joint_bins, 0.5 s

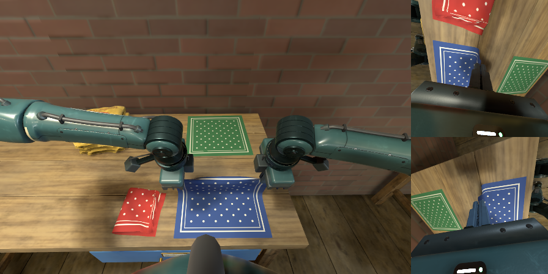R joints 73 48 -84 123 63 -87 -16, 416 -162 936, 25 -1 -97, -97 -1 -25, 2. L joints 91 30 -103 117 70 -78 1, 414 72 937, 25 -1 -97, 97 1 25, 2. Torso joints 427. Base. Head 0 42. Camera 113 0 1362, 74 0 -67, 0 -100 0

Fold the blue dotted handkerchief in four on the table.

114 137 110 159 88 134 156 0 115 126 114 156 88 123 166 0 129 128 128 128 128 128
